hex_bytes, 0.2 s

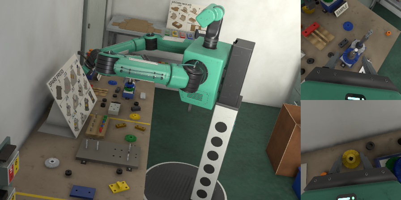R -325 941 1989, -56 82 6, 12 1 99, 57. L 15 864 1897, -26 82 51, 89 0 45, 73. Base. Camera 1771, 7 46 89, 99 -15 0

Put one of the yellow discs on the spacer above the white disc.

7BA7FE63488F80F74E9377126F16D580080080055B800800800
